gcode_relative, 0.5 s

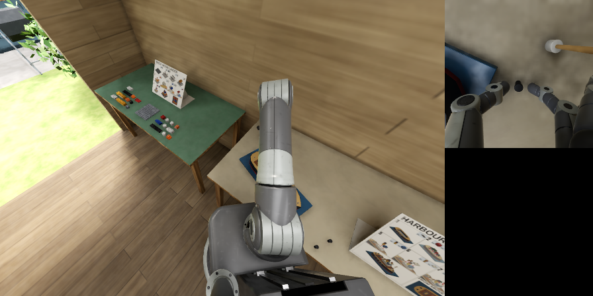R 624 -244 28, 5 -4 -100, 75 -65 7, 33, tips 0 -29 176, 30 123 159, 0 27 178, -30 122 159. Base. Camera 12 148 926, 57 -7 -82, -12 -99 0

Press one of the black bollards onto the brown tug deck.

G91 G1 X0.0 Y0.0 Z0.0 A0.0 B0.0 C0.0 S13.5
M100 (thumb) 0.0 10.9 -0.1
M100 (middle) 0.0 -8.8 0.1
